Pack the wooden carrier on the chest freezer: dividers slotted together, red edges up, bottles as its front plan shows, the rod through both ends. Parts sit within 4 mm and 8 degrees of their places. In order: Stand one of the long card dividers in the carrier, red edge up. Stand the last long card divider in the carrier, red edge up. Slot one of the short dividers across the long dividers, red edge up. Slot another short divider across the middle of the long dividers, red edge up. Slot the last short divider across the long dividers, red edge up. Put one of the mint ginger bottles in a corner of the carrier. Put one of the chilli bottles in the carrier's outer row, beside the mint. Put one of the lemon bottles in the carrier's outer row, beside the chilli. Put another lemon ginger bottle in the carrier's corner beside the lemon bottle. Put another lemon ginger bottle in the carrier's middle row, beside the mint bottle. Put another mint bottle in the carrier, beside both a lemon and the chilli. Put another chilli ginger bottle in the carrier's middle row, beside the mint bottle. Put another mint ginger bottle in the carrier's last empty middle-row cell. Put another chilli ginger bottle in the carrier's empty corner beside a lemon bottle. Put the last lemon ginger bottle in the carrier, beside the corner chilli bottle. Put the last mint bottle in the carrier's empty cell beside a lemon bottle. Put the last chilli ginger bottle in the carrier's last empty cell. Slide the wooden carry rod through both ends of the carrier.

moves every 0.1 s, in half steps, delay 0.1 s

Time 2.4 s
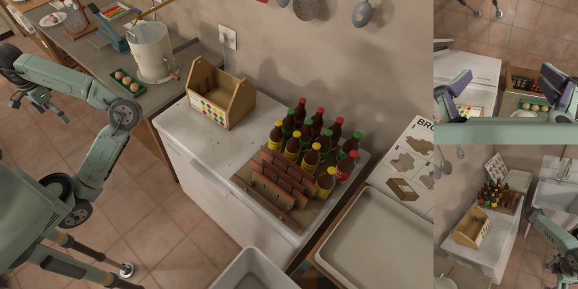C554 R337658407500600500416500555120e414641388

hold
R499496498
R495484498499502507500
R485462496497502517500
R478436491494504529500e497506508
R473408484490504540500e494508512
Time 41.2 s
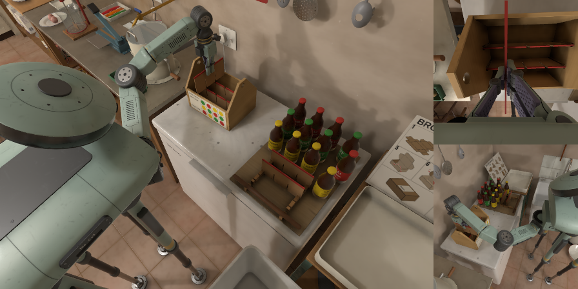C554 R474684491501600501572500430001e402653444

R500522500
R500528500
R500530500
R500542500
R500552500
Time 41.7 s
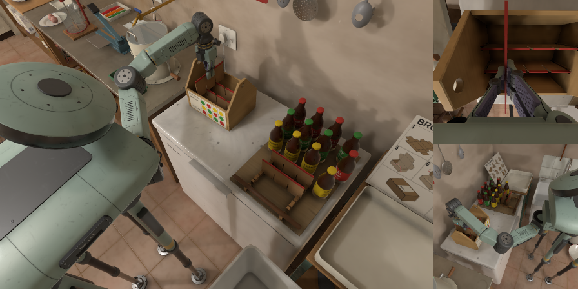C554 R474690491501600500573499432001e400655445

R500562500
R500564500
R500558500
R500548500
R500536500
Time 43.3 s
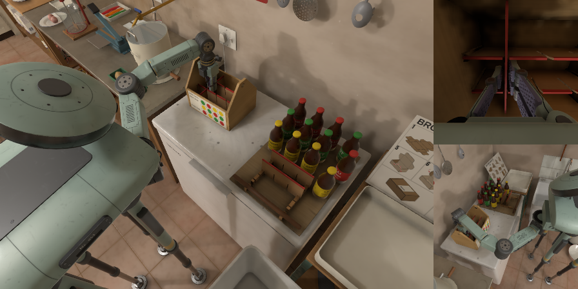C554 R474709491501600500574499432013e396665447

R506440488500504500500
R509452467500510500500
R516466440500520500500
R520474415500528500500
R525478399500532500500e491494495
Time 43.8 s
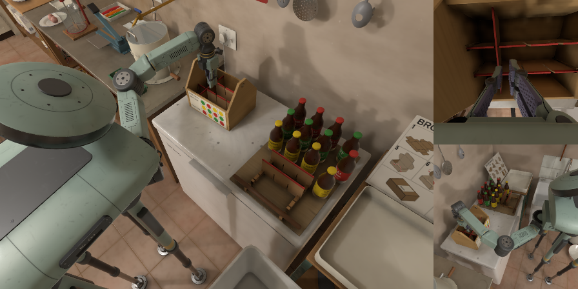C554 R476697485501600500568500427013e397658445

R527480394498534501500
R528480391498534501500
R530480391498536501500
R534482389498536501500
R540488393498536501500
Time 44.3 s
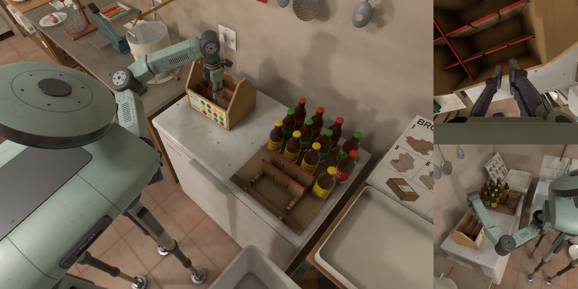C554 R483691457501600501543500410013e397655444

R546494396498536501500
R554498399498536501500
R561504400498536501500
R564508406498536501500
R565508409497536499500
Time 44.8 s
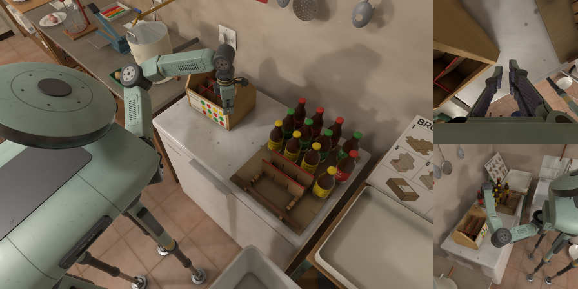C554 R495689430500600501512501401013e410652445

R565508409497536499500
R566508407499538498500
R565508407499536498500
R563508408500536500500
R565508407500536500500
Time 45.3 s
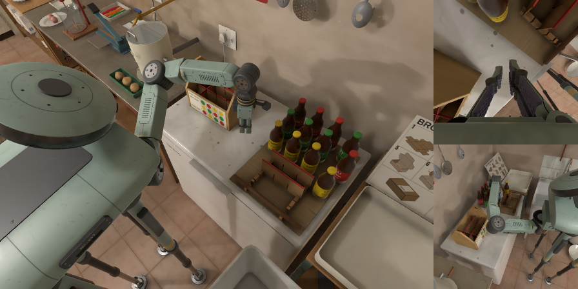C554 R512692406500600500479500402013e433651444

R566508407499536498500
R566508407499536498500e598510465
R565508407499536498500
R565510407499536498500
R562508411499536498500
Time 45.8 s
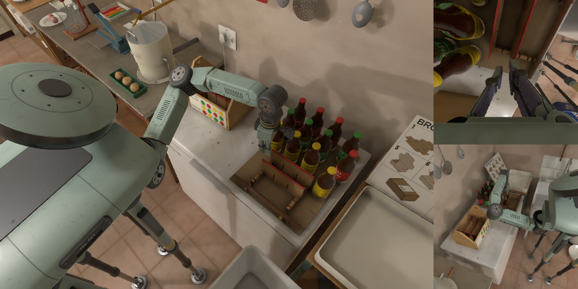C554 R529694381500600500448500415013e459651434

R553510426499530498500
R541516445499522498500
R523516469499512498500
hold
R502502499
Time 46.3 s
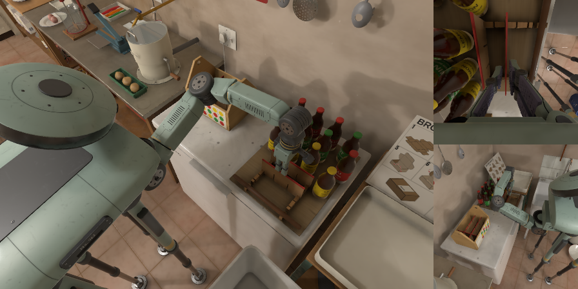C554 R541697364500600500429500429013e475653423

R500500500500500500500
R500500500
hold
R498510501
R496526502
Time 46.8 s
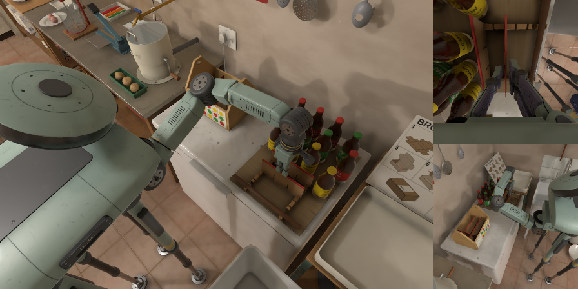C554 R541697364500600500429500429013e476653423

R498542501
R500546500
R500544500
R499534503
R501522502500500500487
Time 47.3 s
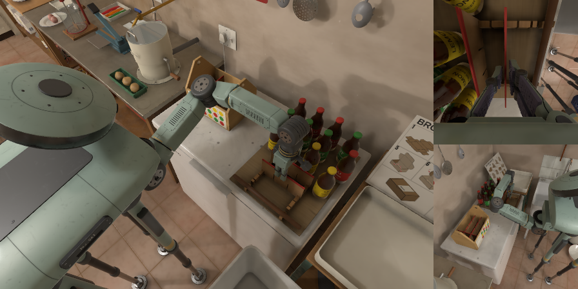C554 R541707364500600500429500429013e476657425

R502510504
hold
R501500502
hold
hold
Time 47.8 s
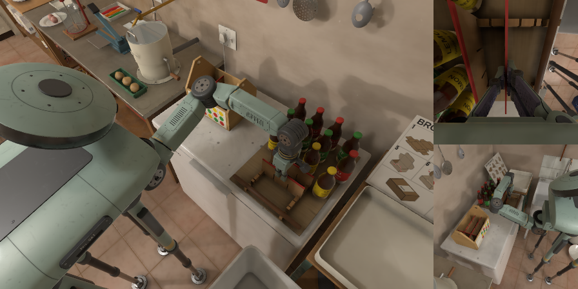C554 R541710364500600500429500429002e476659426

hold
hold
R500474500
R499446498
R499422498
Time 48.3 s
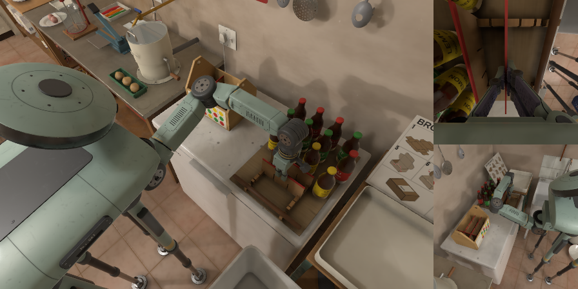C554 R541708365500600500429500429001e476658426

R498414501
R496416506500498500500
R490426511500496500500
R476442525500490500500
R462460542500484500500
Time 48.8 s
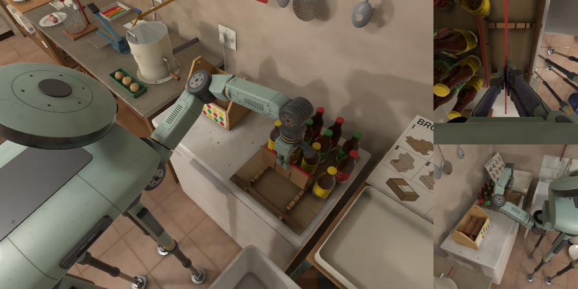C554 R540687365500600500430500429001e473649423

R445474561501478502500
R432480576501474502500
R426478582500472500500
R427476583500470500500
R427474583499470503500
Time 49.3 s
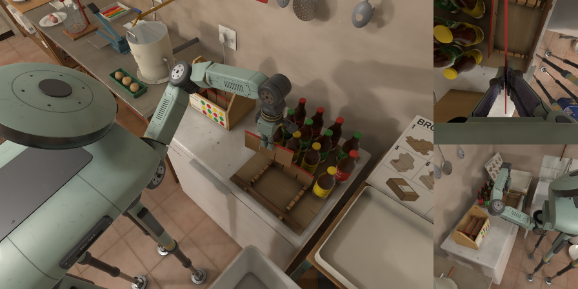C554 R526679382501600500446501416001e455645433

R425476584499470503500e410502534
R423478585501470502500e408506530
R425480584501470502500
R427480583501470502500
R428478583501470502500
